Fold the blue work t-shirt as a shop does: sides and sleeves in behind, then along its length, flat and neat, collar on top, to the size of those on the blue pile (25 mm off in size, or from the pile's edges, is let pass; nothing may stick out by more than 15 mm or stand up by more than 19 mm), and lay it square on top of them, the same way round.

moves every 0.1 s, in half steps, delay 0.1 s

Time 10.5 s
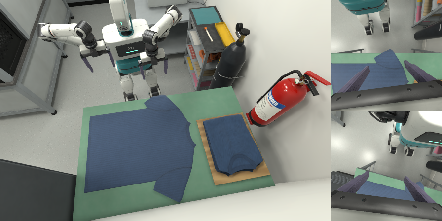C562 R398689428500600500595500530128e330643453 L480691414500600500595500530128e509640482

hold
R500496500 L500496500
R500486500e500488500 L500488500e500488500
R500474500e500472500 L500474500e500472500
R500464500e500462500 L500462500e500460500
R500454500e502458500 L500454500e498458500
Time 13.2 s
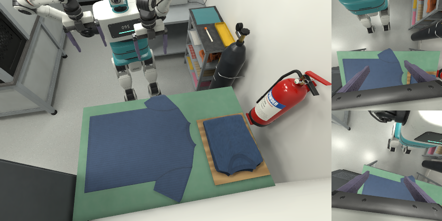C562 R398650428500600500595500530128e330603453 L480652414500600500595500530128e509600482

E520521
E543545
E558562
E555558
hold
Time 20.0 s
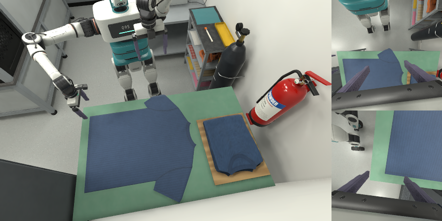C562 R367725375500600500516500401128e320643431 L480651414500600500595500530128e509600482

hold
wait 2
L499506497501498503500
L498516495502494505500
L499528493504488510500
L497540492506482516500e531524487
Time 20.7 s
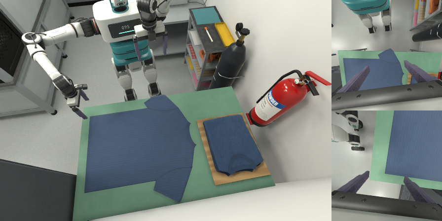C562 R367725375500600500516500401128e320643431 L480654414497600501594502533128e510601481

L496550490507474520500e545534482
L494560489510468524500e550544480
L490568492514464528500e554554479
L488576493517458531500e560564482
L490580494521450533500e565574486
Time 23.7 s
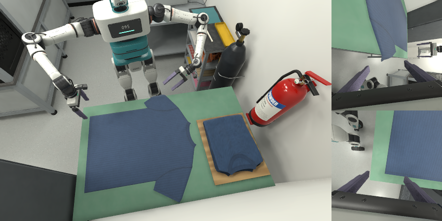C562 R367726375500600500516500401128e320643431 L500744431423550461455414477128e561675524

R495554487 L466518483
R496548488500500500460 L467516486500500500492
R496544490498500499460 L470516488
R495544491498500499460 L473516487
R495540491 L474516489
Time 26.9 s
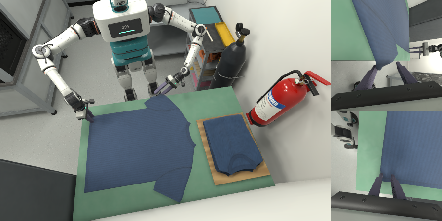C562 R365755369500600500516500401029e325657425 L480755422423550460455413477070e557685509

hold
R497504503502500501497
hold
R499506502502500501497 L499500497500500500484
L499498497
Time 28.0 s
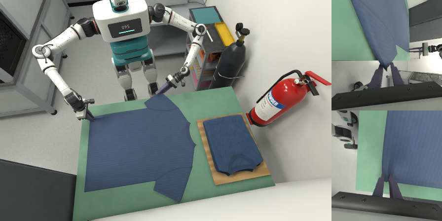C562 R365755369500600499516499401016e325657425 L480755422423550460455413477019e557685509

hold
hold
R499506502500500500492 L500498500500500500490
R499504502500500500492 L500498500500500500490
L501500498500500500495
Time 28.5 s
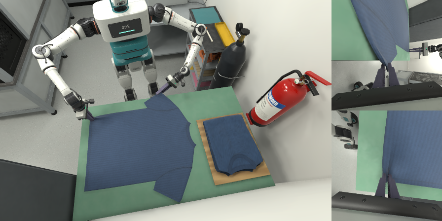C562 R365755369500600499516499401007e325657425 L480755422423550460455413477010e557685509

R497506501502500501495 L501502498500500500495
hold
L500500500
hold
hold
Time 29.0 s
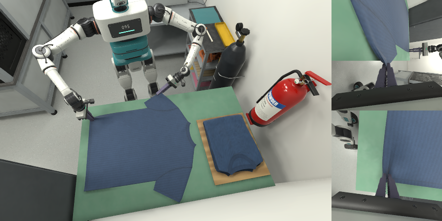C562 R365755369500600500516500401007e325657425 L480755422423550460456413478004e557685509

hold
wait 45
R498500504 L500492500506498502500
R498494504 L500484500509494504500
R498490506 L501480503511494505500
R498486506 L501480503510494506500
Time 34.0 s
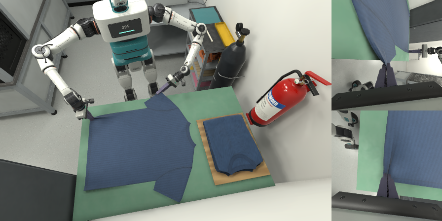C562 R365754370500600500516500401002e324657425 L480752422423550460458414472004e558684509

R499486508 L501480503510494506500
R498488510 L500480504511494505500
R498488510 L500478504511494505500
R498488510 L500476504510494506500
R497488512 L501476507512494507500
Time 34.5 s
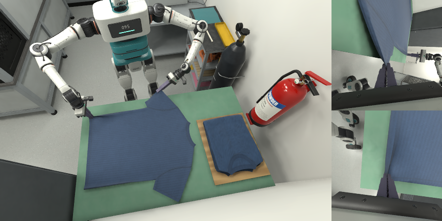C562 R365750372500600500516500401002e322655427 L480747423423550461464415461004e559680511

R498488514 L500474511515494506500
R497488518 L499470513515494506500
R495488522 L498470514513494505500
R496488524 L499470517513494505500
R497488527 L499468519514494508500
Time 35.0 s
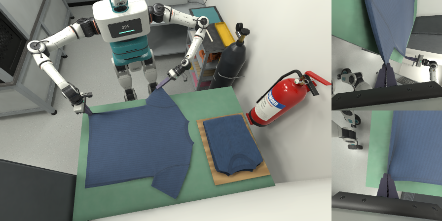C562 R364747376500600500516500401002e318654430 L480740425422550463471418450004e560675513

R495490528 L498468521514494508500
R495490528 L497470523515494506500
R497490529 L497470523515494506500
R497490529 L497472523512494507500
R495492528 L498474521512494507500
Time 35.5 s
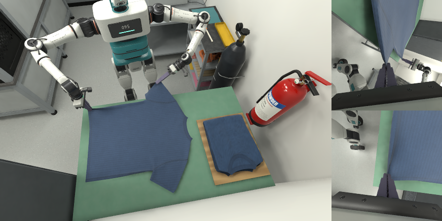C562 R363744384500600500516500401002e313654435 L479730431421550464481425437004e562670518

R495492526 L498476521515494506500
R496492524 L499478519513494505500
R496492524 L497480518513496505500
R496494524 L497480518513496505500
R497494523 L497482518513496505500
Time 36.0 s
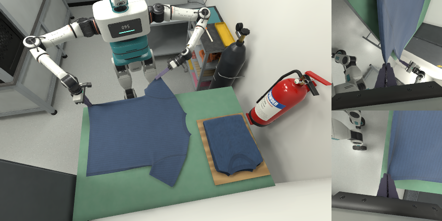C562 R362742391500600500516500401002e309655440 L479724437420550466488432427004e562667524

R497494523 L497482518513496505500
R495494522 L499484519513496505500
R495494522 L497484518513496505500
R497494523 L497486518513496505500
R497496523 L497486518511496505500
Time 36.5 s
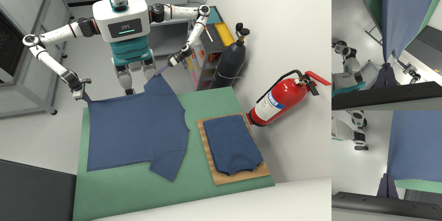C562 R361740398500600500516500401002e306656445 L478720441419550469495441419004e562665528

R498498521 L497488518511496505500
R497498512
L501498503
R500500500
hold
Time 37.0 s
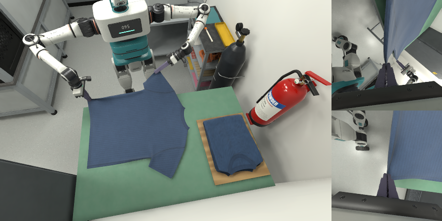C562 R360740401500600500516500401002e304657448 L477718444419550470498446416004e562664530

hold
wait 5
R496500514 L497500518502500501500
R494500526 L495498533
R495498528 L496496535502498501500
R496498524 L498496530504498502500
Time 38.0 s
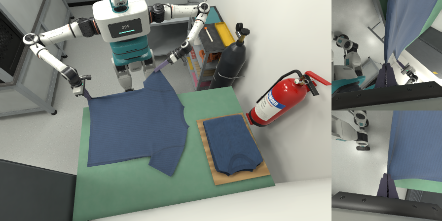C562 R359740404500600500516500401002e302657450 L477718449419550470499447415004e562664533

R496498520 L499496523
R496498516 L499496519502500501500
R495498511 L498494514503500499500
R498498510 L500494511504500500500
L500494506
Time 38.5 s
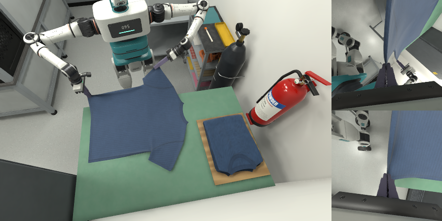C562 R358739409500600500516500401002e300659454 L476716454419550471500449414004e561662540

R498498504 L500492504504500502500
R498498499502500501500 L501490498507498503500
R500498494504500500500 L502490490511496505500
R503498488506500500500 L502488479513496505500
R504496486506500500500 L505484472514496504500
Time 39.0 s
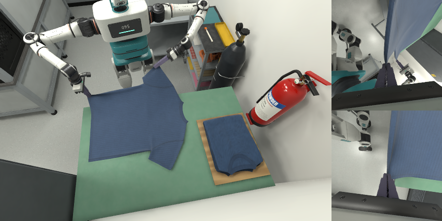C562 R358739408500600502516502401002e300659454 L476714453418550473503455411004e561662539

R503496482506500502500 L505482467514496504500
R502498479506500502500e515484476 L507484464516496504500
R502498479506500500500e514482478 L507486462516496504500e506494455
R504496480506500500500 L506486461514496504500
R503498484506500500500 L505486463514496504500
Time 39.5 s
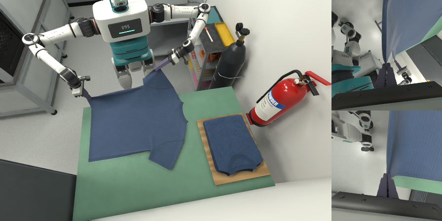C562 R359738403499600508516508402002e304655447 L478710444417550477507469405004e562662529

R503500484506500500500 L507488464514496504500
R503500482508500501500 L507488462514496504500
R503498482507500503500 L505490461512496503500
R503498482507500503500 L504492458512496503500
R503498484508500501500 L505490457514496504500
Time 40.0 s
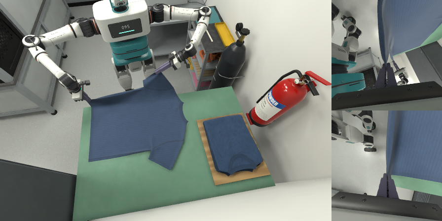C562 R360738399497599515516515402002e309653440 L480707433416550481511481402004e562661517

R501500483508500501500 L505490457514496504500
R501500481506500500500 L506492455514496504500
R504498480508500501500 L507492453514496502500
R503500482508500501500 L506492455513496501500
R502500490 L503496471508498501500
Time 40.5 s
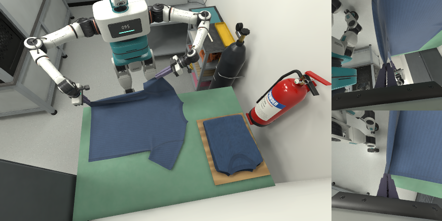C562 R361737394496597523515523404002e315652434 L481704421415550485515495401004e560661504

hold
hold
hold
hold
hold
hold
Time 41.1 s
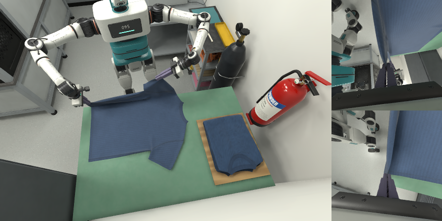C562 R361737393496597524515524404002e317652432 L481704419415550485515497401004e559661500

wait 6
R501500498
R503500497 L502500501 B500500499
R503500499500498500500 L504500502 B500500497
R503500499 L504500502 B500500495
R505500498 L504500502500498500500 B500500493
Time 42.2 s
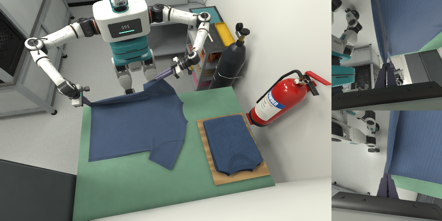C562 R361737393496597524515524404002e317651432 L481704418415550486515497401004e559661500

R509500495500498500500 L507500503 B500500491
R511500494 L510500506500498500500 B500500489
R514500493500496500500 L510500506500496500500 B500500487
R516500491500496500500 L512500507500496500500 B500500486
R521500489500494500500 L517500511500496500500 B500500484
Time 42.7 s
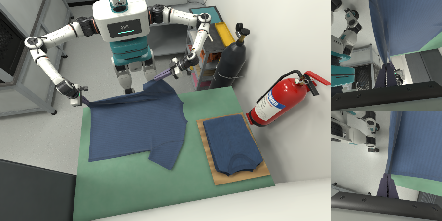C562 R359737394497597524514524404002e316651434 L480704417414550487514497401004e559661498

R524500487500494500500 L519500511500494500500 B500500483
R526500486500494500500 L521500512500494500500 B500500482
R528500484500494500500 L523500514500494500500 B500500480
R530500484500494500500 L525500514500494500500 B500500479
R532500484500492500500 L527500514500492500500 B500500478
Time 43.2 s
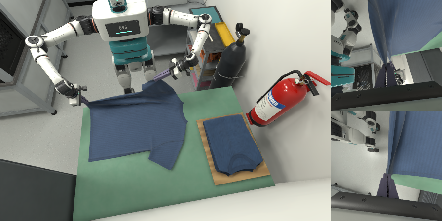C562 R357737395497597524512524404002e316651436 L478704417414550488512497401004e560661496

R535500481500492500500e532492476 L529500516500492500500 B500500478
R536500481500492500500 L529500516500492500500 B500500477
R538500480500492500500 L531500516502492500500 B500500476
R537500480500490500500 L531500517502492500500 B500500476
R539500479500490500500 L531500519500492500500 B500500476
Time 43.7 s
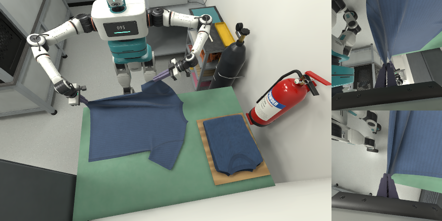C562 R356737395497597524511524404002e318650439 L478704416414550489511497401004e561661494

R541500479500490500500 L533500518500490500500 B500500476
R540500478498492500500 L533500520500490500500 B500500477
R540500478498492500500 L534500519500492500500 B500500477
R539500479500490500500 L532500518500492500500 B500500477
R539500478500490500500 L530500516500492500500 B500500478
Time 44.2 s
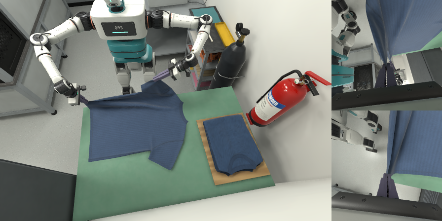C562 R356737395497597524511524404002e320651441 L478704416414550489511497401004e561661494

R538500480500492500500 L531500517500492500500 B500500479
R538500481500492500500 L531500516500492500500 B500500480
R535500482500492500500 L529500516500492500500 B500500481
R535500482500492500500 L527500515500492500500 B500500482
R533500483500492500500 L528500515500492500500 B500500483
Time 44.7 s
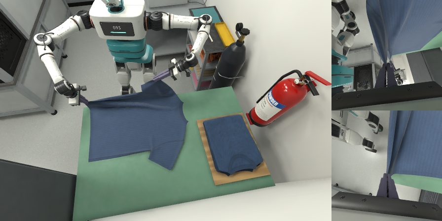C562 R356737395497597524512524404002e324652443 L478704417414550488512497401004e560661495

R530500485498492500500 L526500514500494500500 B500500485
R528500484498494500500 L522500512502494500500 B500500487
R526500486500494500500 L520500510502494500500e500506528 B500500488
R524500488500494500500e530496484 L520500510500494500500e500506528 B500500490
R520500490500496500500e526492487 L516500510500496500500e499506526 B500500492
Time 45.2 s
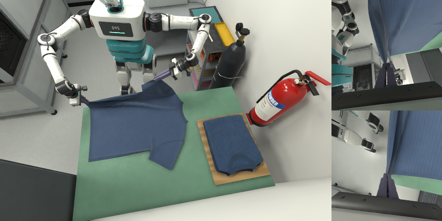C562 R358737395497597524513524404002e327654444 L479704417414550488513497401004e560661496

R518498489500496500500e522498489 L514498510500496500500 B500500494
R514502494500496500500e512508494 L512500508 B500500495
R510500494e510502496 L508500506500498500500
R510500496500498500500e512502493 L508500506500498500500
R510498498 L508500506500498500500 B501500501
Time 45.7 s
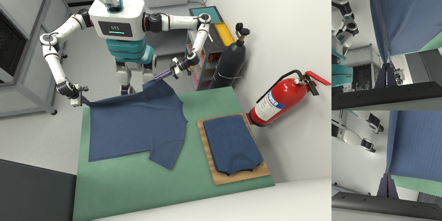C562 R359737393497597524514524404002e331653444 L480704418414550486514497401004e559662499

R506500504 L506500506 B502500501
R502500506 L502500508 B504500502
R498500510 L498500510 B506500503
R499500514 L498500512 B507500503
R497500518 L498500512 B507500504
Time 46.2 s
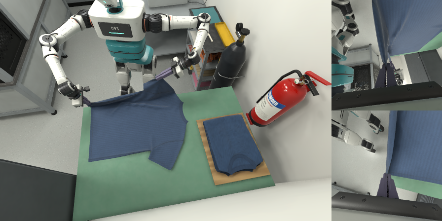C562 R361737392496597524516524404002e331653441 L482704419415550485516497401004e559662501

R497500522 L499500514500502500500 B508500505
R497500524500502500500 L499500518 B510500505
R495500526 L497500518500502500500 B512500506
R493500528502502500500 L496500518500502500500 B512500507
R495500530502502500500 L496500522500502500500 B513500507
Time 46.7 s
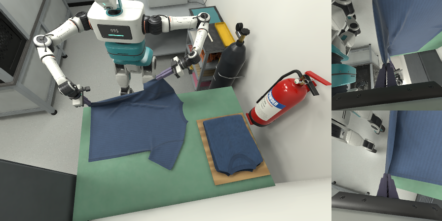C562 R362737392496597523516524404002e326651438 L482704419415550484516497401004e558662502

R494500534502504500500 L494500524500504500500 B514500507
R490500534 L494500522 B515500507
R490500536500502500500 L494500524502504500500 B515500508
R490500538500504500500 L494500526 B515500508
R492500540 L494500526500504500500 B516500509
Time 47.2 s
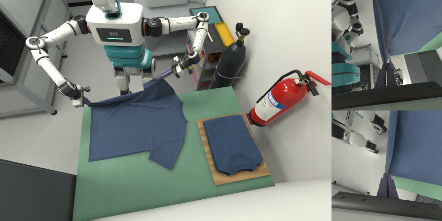C562 R362737392496597524517524404002e319650432 L482704419415550485516497401004e557662503

R491500540502502500500 L494500526 B517501509
R489500540502504500500 L493500524500504500500 B517501509
R489500540 L493500526500504500500 B516500509
R487500542500504500500 L491500526500504500500 B516500509
R486500541500504500500e473488525 L489500528500504500500 B517500509
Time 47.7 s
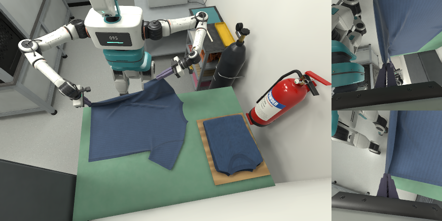C562 R362737392496597524517524404002e313648425 L483704420415550484517497401004e555661503

R490500540500504500500 L491500526502504500500e493508518 B517500508
R490500539502504500500 L493500524502504500500e495504518 B516500508
R490500539 L493500524500504500500e493502514 B515500508
R489498537500502500500 L494500524500504500500 B515500508
R490500533500504500500 L494500522500504500500 B514500508
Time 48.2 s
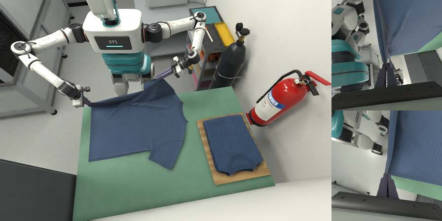C562 R362737392496597524517524404002e308646419 L482704419415550484516497401004e552662503

R491502533 L494500520 B514500507
R491500533502502500500 L492500519500502500500 B513500507
R491498529500504500500 L492500517500504500500 B512500506
R491500527 L494500516500504500500 B511500506
R491500525500502500500 L497500514 B510500505
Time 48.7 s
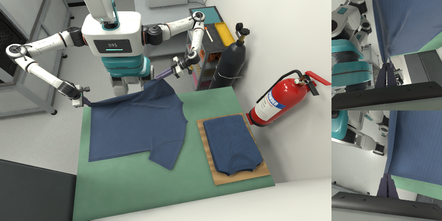C562 R361737392496597524516524404002e304647414 L482704419415550485516497401004e550661503

R492500521 L497500512500502500500 B508500505
R494500519502502500500 L495500511 B507500504
R494500515 L495500509500502500500 B506500503
R494500513500502500500 L497500506500502500500 B505500502
R497500510 L498500504 B503500502
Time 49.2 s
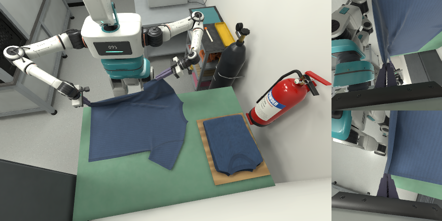C562 R361737392496597524516524404002e302647411 L482704419415550485516497401004e548661503

R497500508 L498500502500502500500 B502500501
hold
R498500502
hold
R498498502500502502500 L498498500
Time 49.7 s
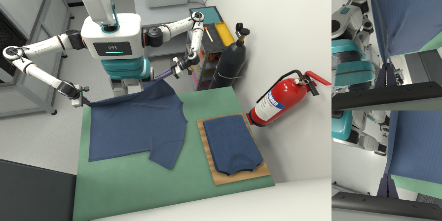C562 R360737393496597524516524404002e301647412 L481704418415550486515497401004e548661502

R500500500
R500500500500500500500
hold
R500500500
hold
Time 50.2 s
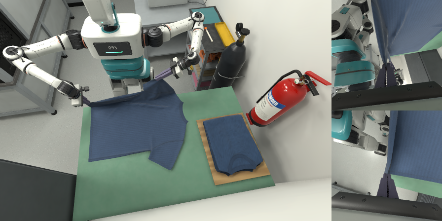C562 R360737393496597524515524404002e301647412 L481704418415550485515497401004e548661502

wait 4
R501500494504500500500 L502502482506498501500
R502500486510500501500 L506506465514496502500
R504502482512500501500 L509510457518496502500
R504502482512500501500 L507510459516496502500
R502500484510500503500 L507510461516496502500
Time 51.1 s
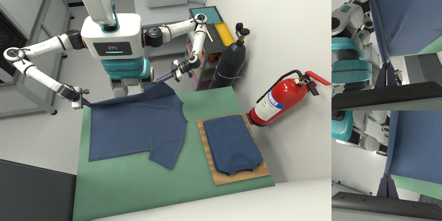C562 R361738391496595529515530406002e304648408 L482705412414550488517505402004e553660494

R502502486510500501500 L507512461516496502500
R504502486510500501500 L509516461516496502500
R504502484510500501500 L509516461514496500500
R502502486510498501500 L507516461514496500500
R502504486512498501500 L507516461516496502500
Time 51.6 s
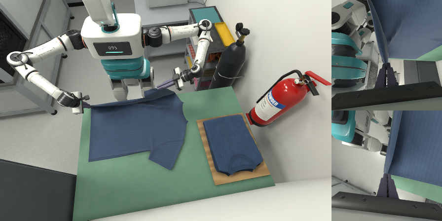C562 R362738386494592539514539409002e309649402 L484709401414550493520520404004e558660478

R502504486512500503500 L507518461516494502500
R501504488510500503500 L507522461516494500500
R501506488510500501500 L507524459516494500500
R501508488510500501500 L507526459518496500500
R501508488510500501500 L507530459518496498500
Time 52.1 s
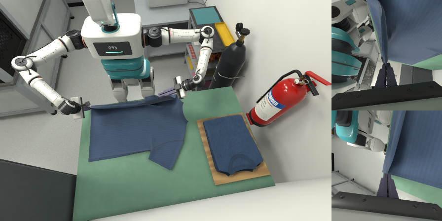C562 R362739383492587548514549414002e316652397 L486714390413550497523535409004e559661463

R501510488510500501500 L507532461516494498500
R501510488512500503500 L507532463516494500500
R501510490512500503500 L507532463518494500500
R501510490510500501500 L506532465518494500500
R501510492510500501500 L506530468516496500500e488506448
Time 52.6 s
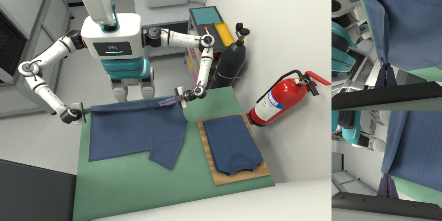C562 R363742380491581557513558420002e323656392 L488723380413550502527550418004e558664448

R503508492510500501500 L506528470514496498500
R503510492508500501500 L506528470512494497500
R501510492508500501500 L503530474512494497500
R501508492510500503500 L503528474512494497500
R499508494510500503500 L505530476512496497500
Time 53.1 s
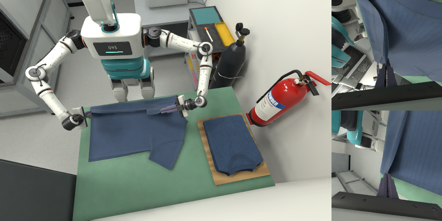C562 R363744378490577563512564424002e329660388 L489730372414550505530560426004e555666436

R501510494508500501500 L505530476514496500500
R501510494508500501500 L505528478514494500500
R501508494510500501500 L503528478512494497500
R501510494510498501500 L504528480512494497500
R501510494508498503500 L504528482512494497500
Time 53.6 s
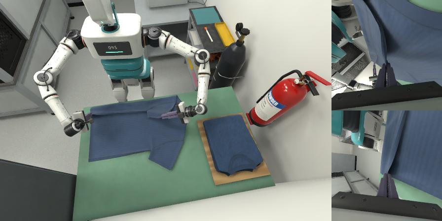C562 R363747376489570571511572431002e336666386 L491739365414550508535569436004e550670427

R500510496508500503500 L502528484512496499500
R500508496508500501500 L502526486512496499500
R500506498506500501500 L501518492
L500506498
hold
